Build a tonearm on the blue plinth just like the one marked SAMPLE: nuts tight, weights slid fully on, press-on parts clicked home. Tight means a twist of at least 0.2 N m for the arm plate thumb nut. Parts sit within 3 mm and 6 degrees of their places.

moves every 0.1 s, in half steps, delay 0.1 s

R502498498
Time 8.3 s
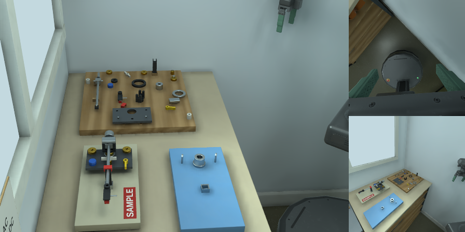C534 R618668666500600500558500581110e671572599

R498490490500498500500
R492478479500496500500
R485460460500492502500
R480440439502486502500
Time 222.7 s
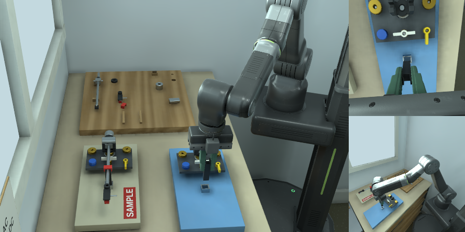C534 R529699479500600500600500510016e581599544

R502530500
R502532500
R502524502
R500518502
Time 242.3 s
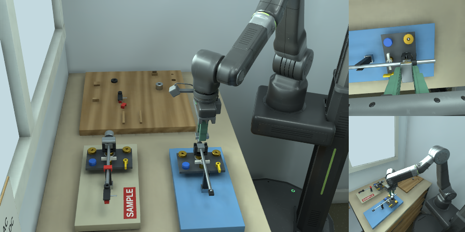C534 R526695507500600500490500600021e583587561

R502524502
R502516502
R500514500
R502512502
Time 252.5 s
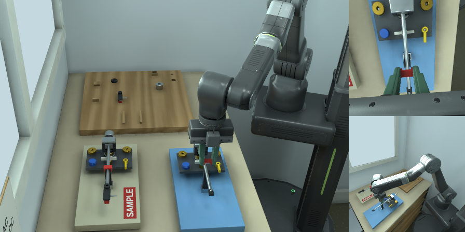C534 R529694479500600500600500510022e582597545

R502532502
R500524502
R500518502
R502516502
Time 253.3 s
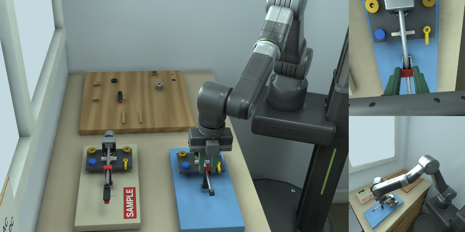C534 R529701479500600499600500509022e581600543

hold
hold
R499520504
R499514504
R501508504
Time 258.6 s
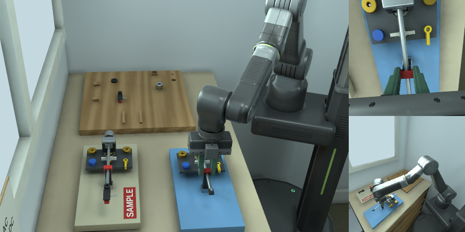C534 R529704479500600500600500507022e581601542

hold
hold
R502500502500500500511
hold
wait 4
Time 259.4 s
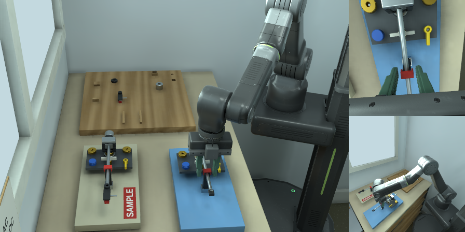C534 R529704479500600500600500507033e581601542

R500496502
R500478502
R499458504500498500500
R490446518500488500500
R480448537500474500497
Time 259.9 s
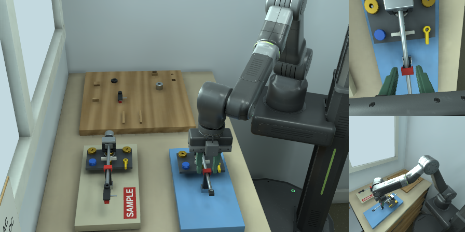C534 R529698479500600500600500509033e581598545

R464468564500456500500
R451494588500440500500
R442508600500430500500
R439512604500426500500
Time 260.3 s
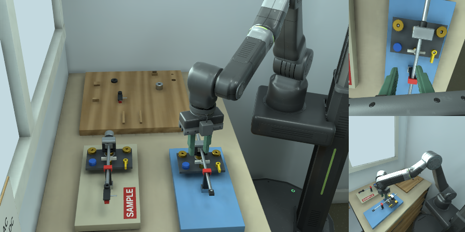C534 R522693492500600499592500538030e579593552

R441512604502424500500
R441512604502424500500
R441512604500424500500
R441512604500424500500
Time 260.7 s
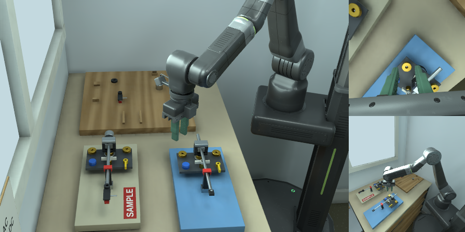C534 R507696517500600499552500586030e571590564

R441512604502426500500
R441512604502426500500
R441514604502424500500
R441514604500424500500
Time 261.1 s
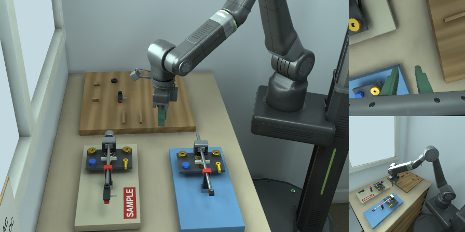C534 R495699536500600500505500600030e566590571

R441512604500424500500
R441510604500424500500
R442510602502424502500
R442512602502426502500
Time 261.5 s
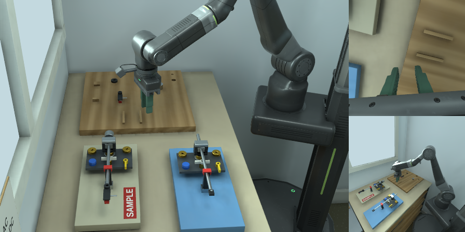C534 R481703562501600500444501583030e554593581

R442512602500426500500
R441512604500424500500
R441512604500424500500
R444512603500426502500
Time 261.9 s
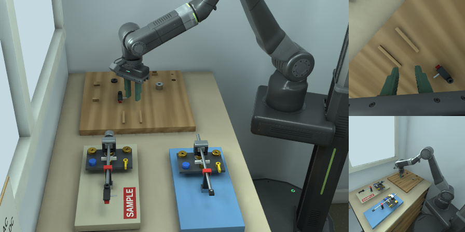C534 R469705582500600500412501547030e547597588

R448512593500432502500
R456514581502442500500
R472524553502462500500
R488530526500480502500
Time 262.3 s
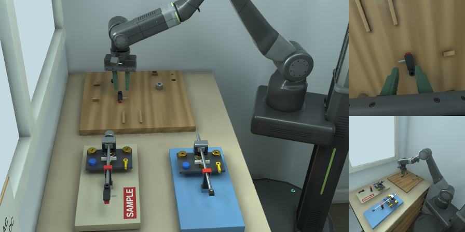C534 R457709603501600500400501494030e536605598

R496520507500492502500
hold
hold
hold
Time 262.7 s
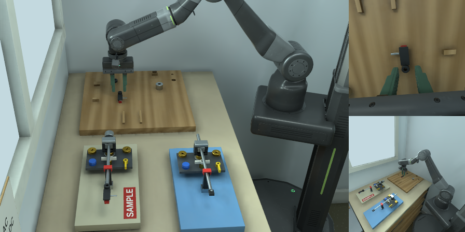C534 R455713605500600500401500489030e535606599

hold
hold
R504498501
R504498499
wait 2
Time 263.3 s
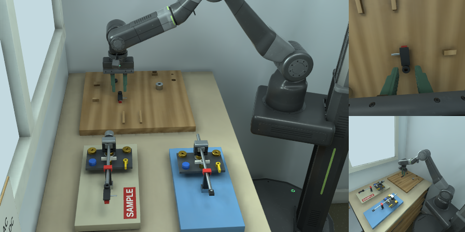C534 R456713605500600500401500489030e535606599

hold
R504504503
R505510503
R505512503
R504510501
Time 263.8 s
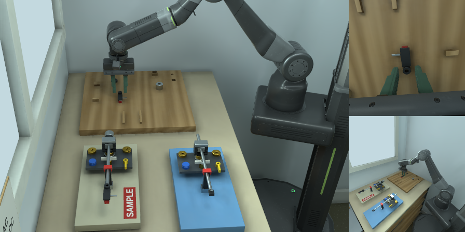C534 R456715605500600500401500489030e535607599

R502506500
hold
hold
R502496500500500500470
hold
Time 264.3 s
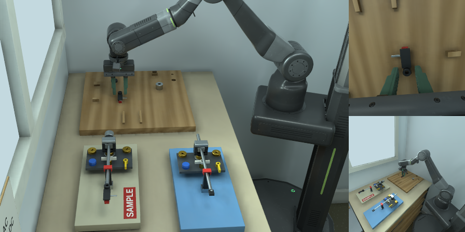C534 R456716605500600500401500489030e534607599

hold
hold
hold
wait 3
R505480497
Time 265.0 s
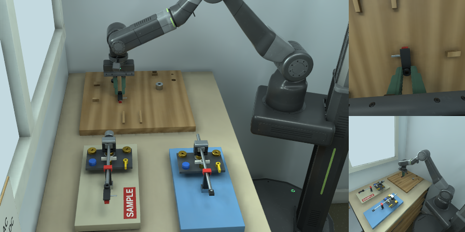C534 R456716605500600500401500489015e534607599

R511462488
R525460460
R539472431
R550480406
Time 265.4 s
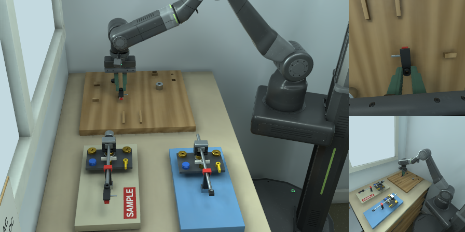C534 R458710601500600500401500489015e538603597

R557484395
R558484392
R560484392
R560486390
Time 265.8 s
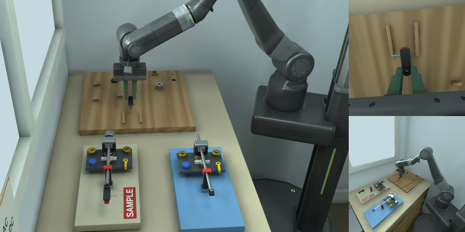C534 R470706579500600500401500489015e547597587

R560486390
R558484392
R560486392500502500500
R560486392
